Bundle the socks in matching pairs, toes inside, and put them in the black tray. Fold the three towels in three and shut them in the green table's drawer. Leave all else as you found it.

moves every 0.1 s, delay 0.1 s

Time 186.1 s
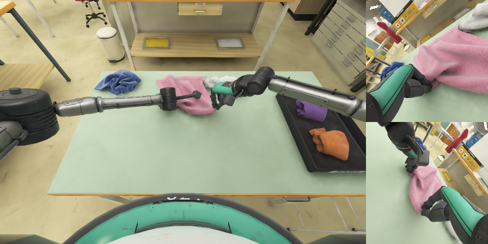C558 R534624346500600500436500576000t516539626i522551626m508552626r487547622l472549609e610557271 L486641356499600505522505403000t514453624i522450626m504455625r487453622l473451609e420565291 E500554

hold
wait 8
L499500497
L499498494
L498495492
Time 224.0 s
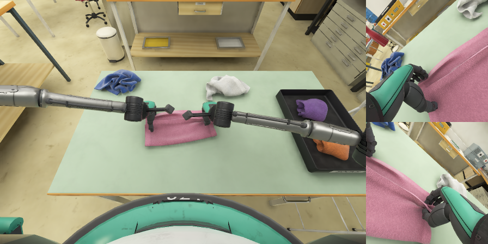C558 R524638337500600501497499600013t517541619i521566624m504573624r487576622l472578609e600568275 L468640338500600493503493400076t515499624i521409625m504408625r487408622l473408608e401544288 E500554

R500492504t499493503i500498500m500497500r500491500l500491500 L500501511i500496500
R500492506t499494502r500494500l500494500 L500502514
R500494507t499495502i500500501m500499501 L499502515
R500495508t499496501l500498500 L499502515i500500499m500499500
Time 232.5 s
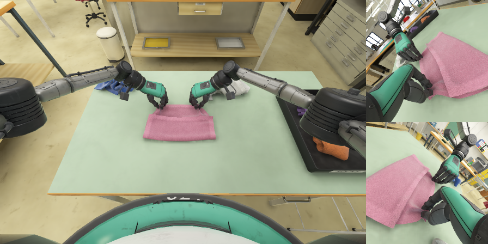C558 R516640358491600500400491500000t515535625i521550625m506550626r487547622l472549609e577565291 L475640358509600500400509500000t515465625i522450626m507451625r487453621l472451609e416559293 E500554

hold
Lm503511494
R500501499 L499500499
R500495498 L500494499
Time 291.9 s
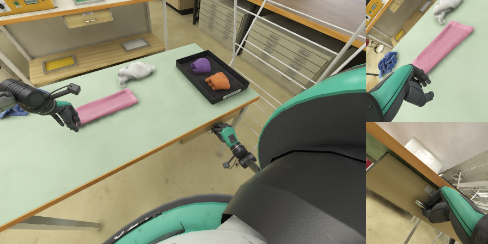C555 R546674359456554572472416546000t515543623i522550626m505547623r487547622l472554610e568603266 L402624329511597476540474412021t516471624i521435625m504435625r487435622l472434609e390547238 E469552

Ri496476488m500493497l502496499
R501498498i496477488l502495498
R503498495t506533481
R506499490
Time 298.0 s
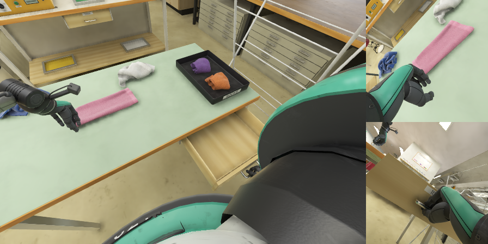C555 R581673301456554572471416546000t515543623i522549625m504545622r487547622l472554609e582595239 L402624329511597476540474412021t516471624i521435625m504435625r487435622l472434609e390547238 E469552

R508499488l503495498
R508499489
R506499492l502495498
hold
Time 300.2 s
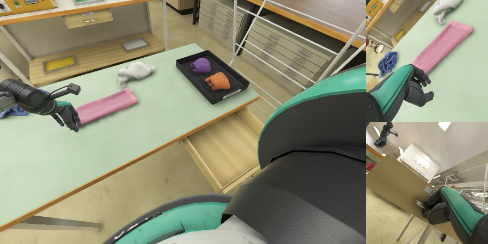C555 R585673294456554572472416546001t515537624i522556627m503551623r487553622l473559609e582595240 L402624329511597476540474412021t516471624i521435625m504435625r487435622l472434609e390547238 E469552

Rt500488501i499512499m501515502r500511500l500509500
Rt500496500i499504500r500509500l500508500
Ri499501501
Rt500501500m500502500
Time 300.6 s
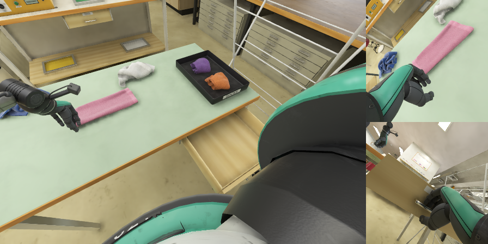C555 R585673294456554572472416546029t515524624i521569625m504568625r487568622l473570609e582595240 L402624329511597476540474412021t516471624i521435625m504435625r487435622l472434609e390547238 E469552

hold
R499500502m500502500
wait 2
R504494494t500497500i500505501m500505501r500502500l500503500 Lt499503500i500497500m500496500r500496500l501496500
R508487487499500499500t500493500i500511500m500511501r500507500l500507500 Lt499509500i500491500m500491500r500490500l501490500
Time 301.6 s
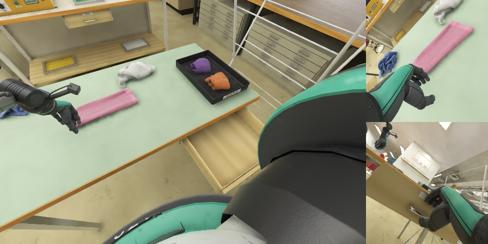C555 R588665290457557570470418549044t515518624i521577626m504577625r487577622l473578609e586586225 L402624329511597476540474412042t515481624i521425625m504425625r487424622l472423610e390547238 E469552

R493450511493501496500m500499500
R487455522494500497500
R482465533496500497500
R478475541497500498500
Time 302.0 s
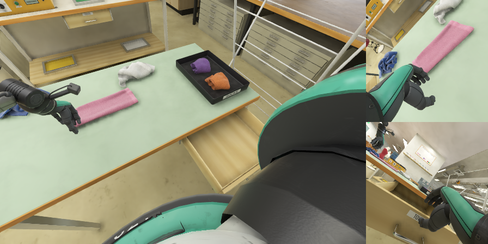C555 R585646294461567564466425557044t515517624i521576626m504576625r487577622l473578609e590567209 L402623329511597476540474412044t515482624i521424625m504424625r487424622l472422610e390547238 E469552

R475483545
R473490545500500500500
R471494545
R470496545
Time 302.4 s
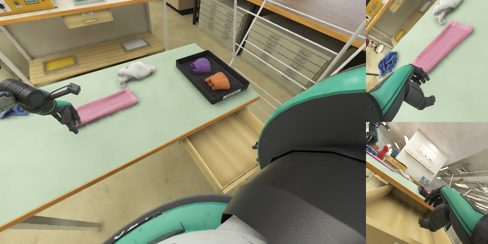C555 R574638313462569561464428559044t515517624i521576626m504576625r487577622l473578609e593568213 L402624329511597476540474412044t515482624i521424625m504424625r487424622l472422610e390547238 E469552

R469497545e501522520
R468498544500500499500e500523523
R467497542
R467496541
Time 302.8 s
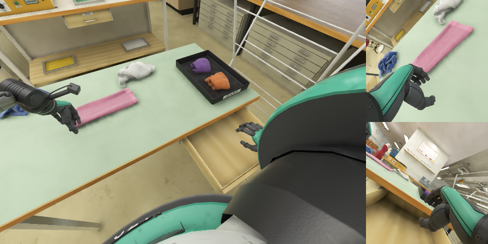C555 R561638332463570561464428559044t515517624i521576626m504576625r487577622l473578609e594577222 L402623329511597476540474412044t515482624i521424625m504424625r487424622l472422610e390547238 E469552

R463493536497501498500
R458488529493501496500
R453484519491500494500
R450482511490500493500
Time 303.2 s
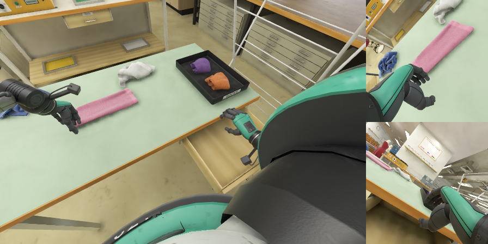C555 R545634346466575557462433564044t515517624i521576626m504576625r487577622l473578609e598580234 L402624329511597476540474412044t515482624i521424625m504424625r487424622l472422610e390547238 E469552

R448483507489500493500
R447486507488499493500
R447488509488498492500
R448489509487498492500
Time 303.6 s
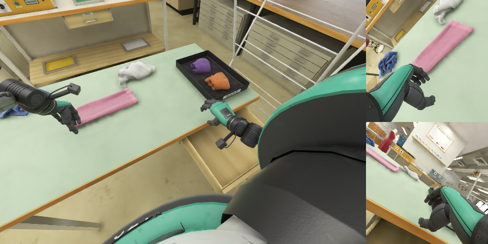C554 R523629349473586544455449573044t515517624i521576626m504576625r487577622l473578609e604579255 L402624329511597476540474412044t515482624i521424625m504424625r487424622l472422610e390547238 E469552

R448491509487498491500 L499500502501500500500
R448493510487498491500 L497500504502500501500
R449494511489497492500 L495500506504500502500
R449496512491497494500 L494501508505500502500
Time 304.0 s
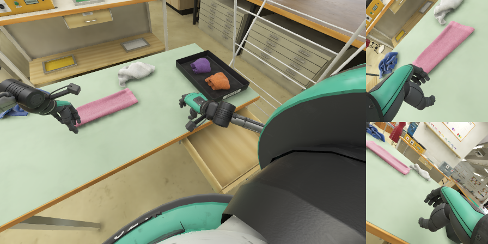C555 R502626353483595526448469580044t515517624i521576626m504576625r487577622l473578609e595582282 L401624331509597478540476411044t515482624i521424625m504424625r487424622l472422610e390547238 E469552

R448498513493498496500 L492502509506500503500
R447500513495498497500 L492502511507500503500
R446500514497498498500 L491503512508500504500
R446501514497498498500 L490504512508500504500
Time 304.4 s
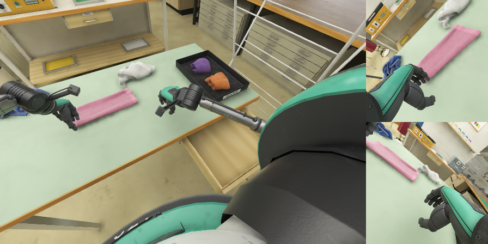C555 R480626358489598517444480580044t515517624i521576626m504576625r487577622l473578609e574590295 L398625335506599487541486410044t515482624i521424625m504424625r487424622l472422610e391549238 E469552

R447502515497498499500 L490505512508500504500
R448503517497498499500 L491506512508500503500
R449504519497498498500 L491507512508500503500
R450504522497498498500 L490507512508500503500
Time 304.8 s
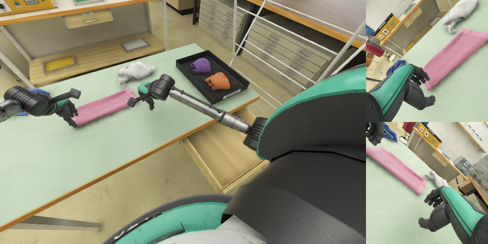C555 R459627364492599511441486579044t515517624i521576626m504576625r487577622l473578609e550591302 L394627341501600498541498409044t515482624i521424625m504424625r487424622l472422610e392551239 E469552

R454506523498499499500 L490509512507500503500
R460509523499499500500 L491511511505500503500
R468512521 L493511509503500502500
R477513518500500501500 L495510507503500501500
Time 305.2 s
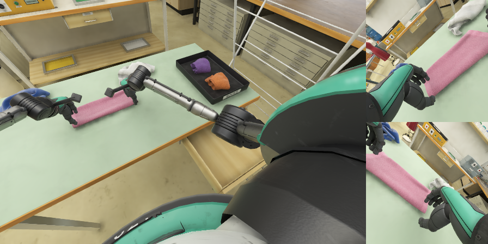C555 R441630374495600508438491578044t515517624i521576626m504576625r487577622l473578609e530585307 L390631346497600507541507409044t515482624i521424625m504424625r487424622l472422610e395555241 E469552

R486511512 L497507505
L499503502501500501500
R499503500 L500500500
R500501499
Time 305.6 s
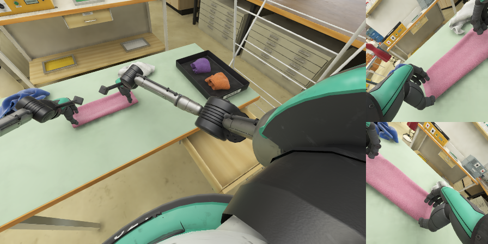C555 R436633378494600507439491578044t515517624i521576626m504576625r487577622l473578609e525582308 L389634348496600509541510409044t515482624i521424625m504424625r487424622l472422610e396556242 E469552

hold
R499502498500500500500 L502502500e501498502
R498505496 L504505500
R497508495 L505506501
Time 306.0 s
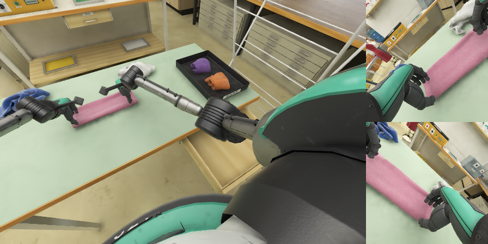C555 R436634377494600508439490578044t515517624i521576626m504576625r487577622l473578609e524583307 L389634348496600509541510409044t515482624i521424625m504424625r487424622l472422610e396556243 E469552

R498509496 L505508500
R499509497 L504509500
R500510499 L502509500
R500510500 L500509500
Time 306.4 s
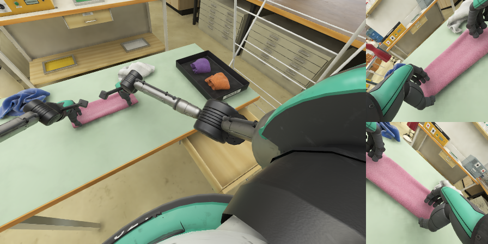C555 R435638376494600507439490578044t515517624i521576626m504576625r487577622l473578609e523583306 L391638348496600509541510409044t515482624i521424625m504424625r487424622l472422610e398558243 E469552

R500510500 L500509500
R500507499 L500507500
hold
L500502500
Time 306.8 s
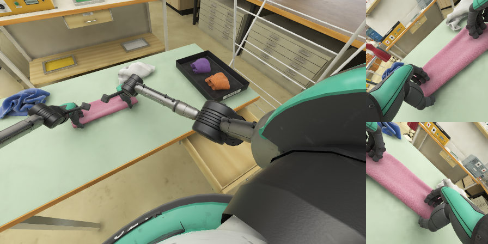C554 R435641376494599508439490578043t515517624i521576625m504576625r487577622l473578609e522583306 L391641348496600509541510409043t515482624i521424625m504424625r487424622l472422610e399560244 E469552

R500502500
Rt500501500i500499500r500499500l500499500 Lt500499500r500501500
Rt500505500i500495500m500495500r500494500l500495500 Lt500494500i500504500m500504500r500505500l500504500
R500502500500500500500i500495500 L500501499500500500500
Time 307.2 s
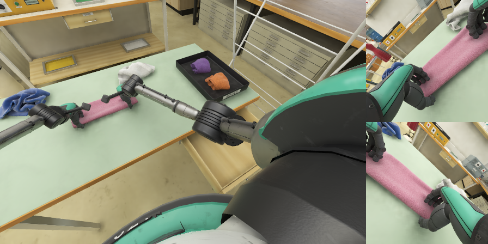C554 R435641376494599508439490578041t515519624i521575626m504575625r487575622l473577609e522583306 L391641348496599509541510409041t515481624i521425625m504425625r487425622l472423610e399560244 E469552

Rt500505500i500494500m500495500r500494499l500495500 Li500504500m500504500r500505500l500504500
R501502499501500500500t500504500i500494500m500495500r500494499l500495500 L500502499501500500500t500496500i500504500m500504500r500505500l500504500
R501502499501500501500t500504500i500494500m500495500r500494500l500495500 Li500504500m500504500r500505500l500505500
Rt500504500i500494500m500495500l500495500 L501502499501500501500t500497500i500504500m500504500r500505500l500505500
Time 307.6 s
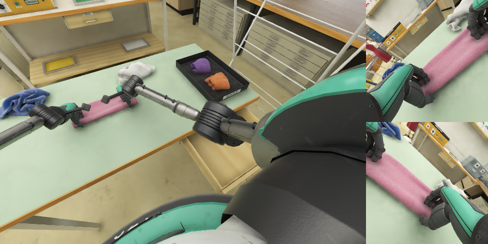C554 R435641376493599510439488578030t515524625i521569626m504569625r487567621l473570609e523584305 L391641348496599511541512409031t515475624i521429625m504430625r487431622l472429610e398560243 E469552

R501502500501500501500t500505500i500493500m500495500r500495500l500495500 L501502499501500501500t500496500i500505500m500504500r500505500l501506500
Rt500505500i500493500m500495500r500494500l500495500 L500502499t500496500i500505500m500504500r500505500l501506500
R502502499501500501500t500505500i500492499m500495500r500494500l500495500 L500502499501500500500t500496500i500505500m500504501r500506500l500506500
R502502499501500501500t499505500i500492499m500495500r500494500l500495500 L500502499502500501500t500496500i500505500m500504501r500506500l500506500
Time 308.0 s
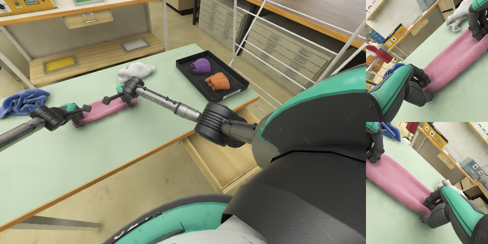C554 R435641376491599512439485578019t516529625i521562626m504563625r487561622l473564609e524585305 L391641348494599513540514410022t515471624i521434625m504434625r487437622l473436610e398561243 E469552

R502503499501500501500t499505500i500492499m500495500r500494500l500495500 L500502498502500501500t500496500i500505500m500504500r500506500l500506500
R501502500502500501500t499506500m500495500r500494500l500495500 L500502498502500501500t500496500i500506500m500505500r500506500l500506500
R502502500502501501500t500506499i500493499m500495500r500494500l500495500 L500502498503500501500t500496500i500506500m500505500r500506499l500506500
R502503499502501502500t500507499i500493499m500495500r500493499l500495500 L500502499503500501500t500495500i500507500m500505500r500507499l500506500
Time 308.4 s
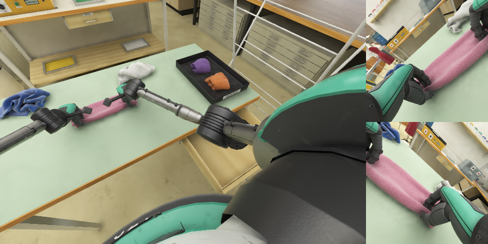C554 R435641376489598514439482577010t515532625i521557626m504558626r487555622l473558609e525586304 L391641348493598517540518410013t516467625i521439626m504439626r487444622l472444610e397562241 E469552

R502503499503500502500t500506499i500496499m500494499r501493499l500495500 L500503498503500502500t499495500i500507499m500505500r500506500l500506500
R502503499504500503500t500503499i500498499m500494499r501494499l500495500 L500503498504499502500t499494500i500508499m500506500r500505500l500506499
R501503500503500502500m500493499l500495500 L500503498503499502500t499493500i500509499m500506500r500506500
R501503500m500494499r500498500l500496500 Lm500507499
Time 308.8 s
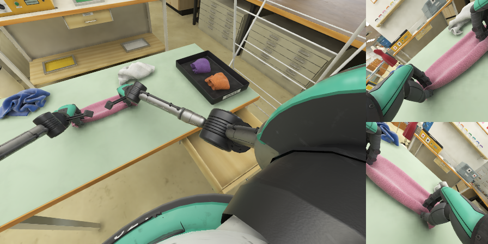C554 R435641376485597519440475576008t515532625i521557626m504554626r488548622l473551609e528588303 L391640348490597522540524412007t515465626i522443627m504443627r487450622l472451609e397564239 E469552

R501503500t501513497i500493498m500497498r500501500l500499500 L500503499500500500500t500493498i499506498m500504498r501503499l501499500
Rt503528490i499485494m501494496r500501500 Lt502476491i498514495m500509496r501502499l501500500
Rt505540481i498478490m501490494 Lt504462482i498522491m501513494
Rt506541478i498476489m501488494 Lt506455475i498527487m501515492
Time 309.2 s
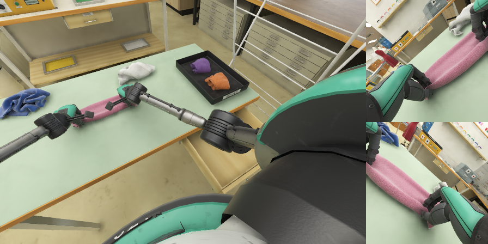C554 R435641376485597520440475576002t515537624i522554625m504554626r488548622l473550609e528588303 L391640348490597523540525412004t515463625i520445627m503444627r487452622l473451609e397564239 E469552

Rr500499500l500499500
hold
Rt506539478r500498500 Lm503514493
Ri499477489m501487493
R502499501500500500500e505500503 L499499499500500500500
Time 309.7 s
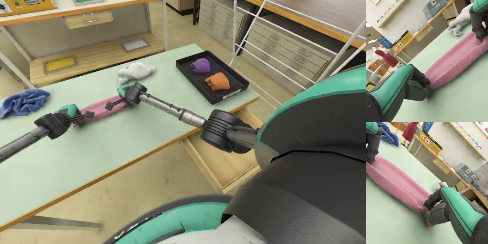C554 R435641376485597520440475576001t514538624i520554625m504554626r487548622l473549609e528588303 L391640348490597523540525412002t515462625i520445627m502445626r487453622l473451609e397564239 E469552

R503493500501500501500e509502502 L499493498501500501500e494495495
R504485498502500502500t506538479e512504500 L501485496503500501500e490493491
R504478495503500503500e514504498 L502478493504500501500
R506473492e516504499 L504474490503500501500
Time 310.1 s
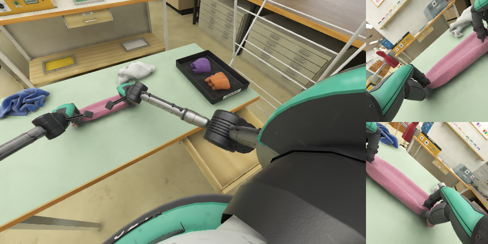C555 R436636375483596522440473576000t514539624i521554626m506554626r488547622l473549609e533590302 L392636347489596525540528412002t515462625i520445627m503445626r488453622l473451609e393562234 E469552

R507471489e516503500 L506471489
R509472486e516503500 L509472486
R511474483e516503499 L510474483498500500500
R513477480499500499500e516503498 L512477480498500499500
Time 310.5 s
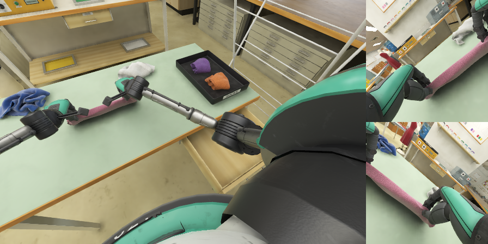C555 R439625370482596523441470575000t514539624i521554626m506554626r488547622l473549609e539591302 L395625342488595527539530413002t515461625i520445627m503445626r488453622l473451609e388557228 E469552

R514480478498500498500e516503498 L514480478497500499500
R515483476497500498500 L515483476497500499500
R516487474497500498500 L516488474497500498500
R517491473497500497500 L516492473497500498500
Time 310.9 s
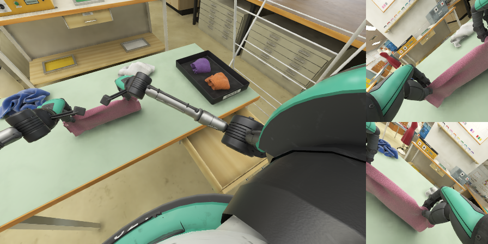C555 R445617361483596521441473576000t514539624i521554626m506554626r488547622l473549609e546593300 L400617332489596524540527412002t515462625i520445627m503445626r488453622l473451609e384553221 E469552

R517494473497500497500 L517495472496500498500
R517496472497500497500 L517497472496500499500
R517497472497500497500 L517497472496500499500e495495485
R517498472497500498500 L517498472496500498500e496494487
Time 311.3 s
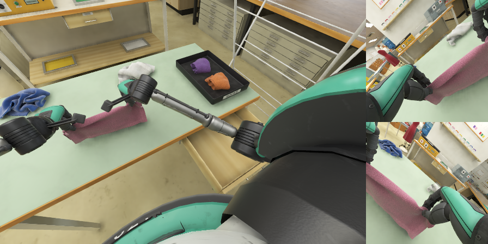C555 R452615349487598517440478577000t514539624i521554626m506554626r488547622l473549609e553595297 L407615321491597520540522411002t515462625i520445627m503445626r488453622l473451609e382552215 E469552

R518499472497500498500 L517498472496500498500
R517499473497500498500 L516499473
R515499475498499497500 L515499475497501499500
R513499479498499498500m499487494 L513500479
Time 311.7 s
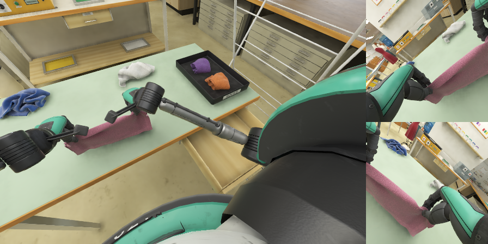C555 R458614338489598514440482578000t514539624i521554626m506554626r488547622l473549609e559596293 L414614309492598517541518410002t515462625i520445627m503445626r488453622l473451609e381551209 E469552

R510500483498500498500 L510500484498500499500
R507500489 L507500490498500499500
L503500495
hold
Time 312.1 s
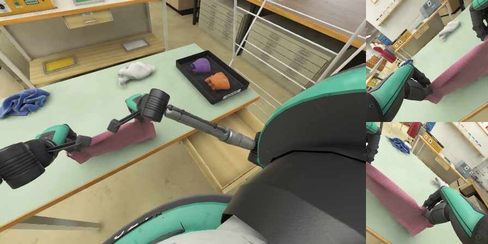C555 R462614331491599512439484578000t514539624i521553626m503554626r488547622l473549609e562597291 L418614303494599514540515410002t515462625i520445627m503445626r488453622l473451609e381551207 E469552

L500500500
hold
hold
hold
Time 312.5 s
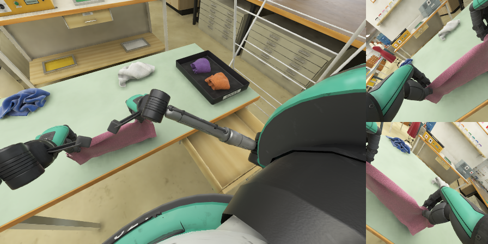C555 R462614331491599512439485578000t514539624i521553626m503554626r488547622l473549609e562597291 L418614303494599514540515410002t515462625i520445627m503445626r488453622l473451609e381551207 E469552

hold
hold
hold
hold
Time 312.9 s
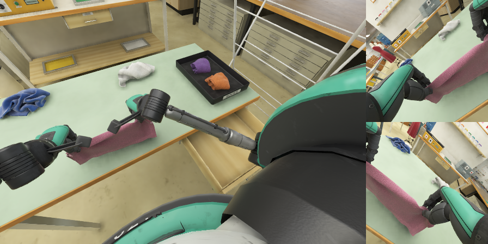C555 R462614331491599512439485578000t514539624i521553626m503554626r488547622l473549609e562597291 L418614303494599514540515410002t515462625i520445627m503445626r488453622l473451609e381551207 E469552

hold
hold
B499499500
B493496500
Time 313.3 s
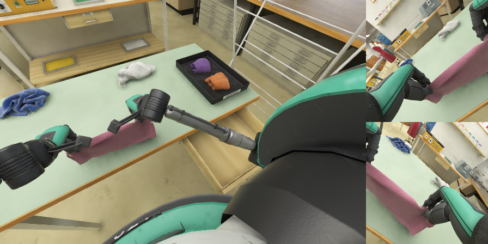C555 R462614331491599512439485578000t514539624i521553626m503554626r488547622l473549609e562597291 L418614303494599514540515410002t515462625i520445627m503445626r488453622l473451609e381551207 E469552

B483490500
B471484500
B463478500
B458475500
